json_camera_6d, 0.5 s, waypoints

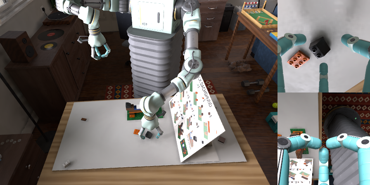R -222 -205 1063, 6 73 69, 46 -63 63, 10, tips 0 -13 133, 11 7 133, -11 6 133. L 65 229 1017, 5 73 68, 88 29 -38, 70, tips 0 43 146, 37 -21 146, -37 -22 146. Base. Camera 906, -5 -73 -68
{"right": {"position": [-0.222, -0.205, 1.063], "rotation": [-0.885, -0.282, 0.370, 0.462, -0.628, 0.626], "gripper": 0.010, "thumb": [0.000, -0.013, 0.133], "index": [0.011, 0.007, 0.133], "middle": [-0.011, 0.006, 0.133]}, "left": {"position": [0.065, 0.229, 1.017], "rotation": [0.471, -0.623, 0.625, 0.881, 0.288, -0.376], "gripper": 0.070, "thumb": [0.000, 0.043, 0.146], "index": [0.037, -0.021, 0.146], "middle": [-0.037, -0.022, 0.146]}, "base": [0.000, 0.000, 0.000]}

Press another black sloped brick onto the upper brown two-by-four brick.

{"right": {"position": [-0.221, -0.205, 1.063], "rotation": [-0.885, -0.283, 0.369, 0.462, -0.628, 0.626], "gripper": 0.010, "thumb": [0.000, -0.013, 0.133], "index": [0.011, 0.007, 0.133], "middle": [-0.012, 0.007, 0.133]}, "left": {"position": [0.064, 0.232, 1.021], "rotation": [0.471, -0.622, 0.626, 0.881, 0.288, -0.376], "gripper": 0.060, "thumb": [0.000, 0.043, 0.145], "index": [0.031, -0.018, 0.148], "middle": [-0.031, -0.018, 0.148]}, "base": [0.000, 0.000, 0.000]}
